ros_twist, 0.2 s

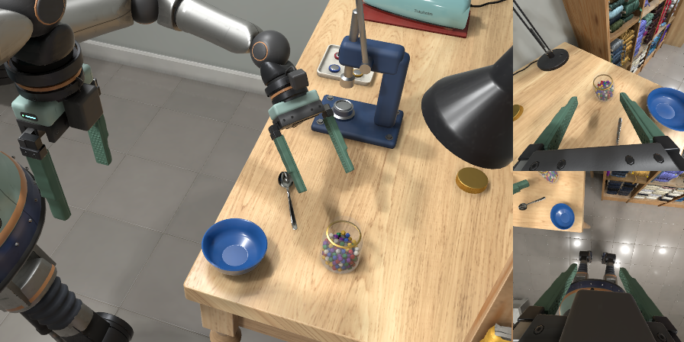R 348 8 325, 0 0 -100, 0 -100 0, 80. L 575 306 122, 60 -52 -61, -69 -72 -7, 80. Camera 680 -347 792, -23 66 -71, 94 33 0

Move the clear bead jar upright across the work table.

right_twist: {linear: {x: 0.000, y: 0.000, z: 0.000}, angular: {x: 0.00, y: 0.00, z: 0.00}}
right_gripper: {position: 0.080}
left_twist: {linear: {x: 0.046, y: -0.091, z: 0.024}, angular: {x: -0.23, y: 0.06, z: 0.15}}
left_gripper: {position: 0.080}
